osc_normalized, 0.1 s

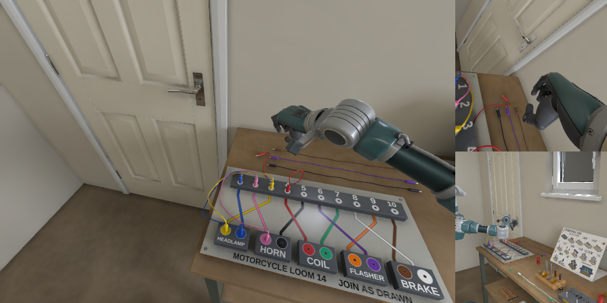R 616 -32 1018, 37 6 -93, 65 69 31, 11, tips 17 28 106, 18 65 108, 6 43 74, -10 40 66, -22 39 60. Base. Camera 134 17 1391, 70 18 -69, 24 -97 0

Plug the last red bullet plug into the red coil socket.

[0.027, 0.014, 0.002, 0.054, 0.082, -0.072, 0.76, 0.000, 0.000, 0.000, 0.000, 0.000, 0.000, 0.000, 0.000, 0.000, 0.000, 0.000, 0.000, 0.000, 0.000, 0.000, 0.000, 0.000, 0.000]
